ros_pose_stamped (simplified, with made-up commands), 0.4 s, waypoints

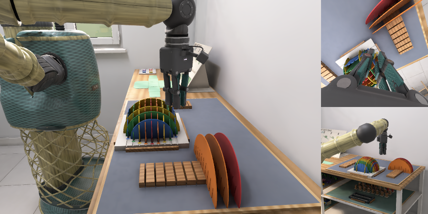R 698 -364 174, 0 1 -100, -52 -85 -1, 13. Camera 781 -880 364, -22 90 -38, 97 24 -1
pose: {position: {x: 0.6978, y: -0.3643, z: 0.1736}, orientation: {x: -0.962, y: 0.272, z: 0.003, w: 0.004}}
gripper: {position: 0.0130}

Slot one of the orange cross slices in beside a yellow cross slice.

pose: {position: {x: 0.7646, y: -0.4379, z: 0.1652}, orientation: {x: -0.861, y: 0.509, z: -0.002, w: -0.001}}
